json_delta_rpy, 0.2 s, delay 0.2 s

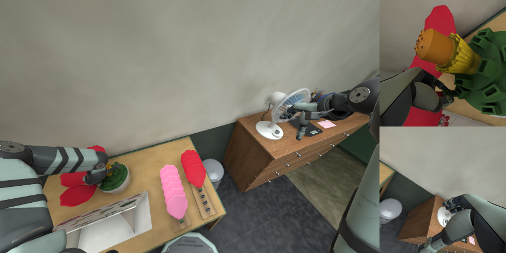R 454 -331 521, 0 0 -100, 100 0 0, 81, tips 13 -10 103, 18 89 104, 3 90 105, -11 90 102. L 372 492 149, -20 9 -98, -40 -92 0, 3, tips 13 -30 104, 13 -53 105, 6 -38 52, -8 -36 47. Base. Camera 136 4 826, 71 2 -71, 3 -100 0

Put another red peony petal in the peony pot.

{"left": {"position": {"x": 0.4, "y": 0.2, "z": -5.7}, "grip": 0.00}}
